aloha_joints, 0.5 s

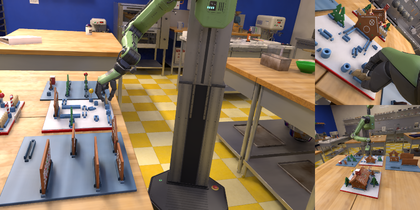R joints -26 43 112 -81 86, 300 -448 43, -8 -5 -100, 40 -92 1, 16, tips 15 31 124, 24 62 125, 6 62 126, -10 41 58. Torso joints 901. Base. Camera 1402 -108 471, -93 -9 -36, -12 99 8
[-0.453, 0.751, 1.947, -1.418, 1.503, 0.17, 0.015, 0.031, 0.124, 0.024, 0.062, 0.125, 0.006, 0.062, 0.126, -0.010, 0.041, 0.058, 0.901, 0.000, 0.000, 0.000]

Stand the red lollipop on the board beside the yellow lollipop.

[-0.457, 0.771, 1.983, -1.455, 1.513, 0.23, 0.015, 0.028, 0.124, 0.024, 0.066, 0.125, 0.006, 0.066, 0.126, -0.010, 0.040, 0.065, 0.901, 0.000, 0.000, 0.000]
